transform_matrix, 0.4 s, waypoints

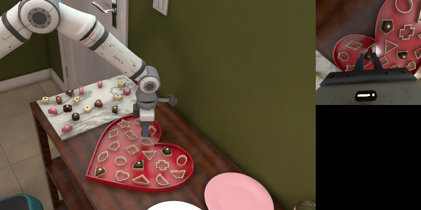R 654 -165 839, 1 0 -100, -36 -93 0, 25. Base. Camera 270 -938 1657, 38 68 -63, 90 -43 8
matrix: 0.933 -0.359 0.008 0.654 -0.359 -0.933 -0.002 -0.165 0.009 -0.001 -1.000 0.839; gripper: 0.025
base: 0.000 0.000 0.000

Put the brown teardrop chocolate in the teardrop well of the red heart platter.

matrix: 0.942 -0.335 0.008 0.653 -0.335 -0.942 -0.008 -0.177 0.010 0.005 -1.000 0.833; gripper: 0.023
